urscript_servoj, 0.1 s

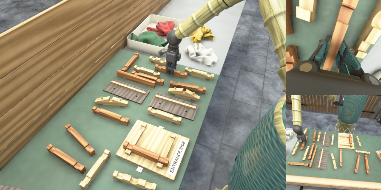R joints 133 37 6 97 -47 -42 3, 735 -479 27, 0 0 -100, 18 -98 0, 23. Torso joints 613. Base. Camera 231 499 880, 42 -57 -70, -81 -59 -1
servoj([2.3265, 0.6443, 0.1003, 1.6976, -0.8173, -0.7262, 0.0541])
rq_move(202)
set_torso([0.613])
set_base([0.000, 0.000, 0.0000])

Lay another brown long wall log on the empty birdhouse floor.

servoj([2.3496, 0.6423, 0.0965, 1.7057, -0.8113, -0.7393, 0.0530])
rq_move(255)
set_base([0.000, 0.000, 0.0002])
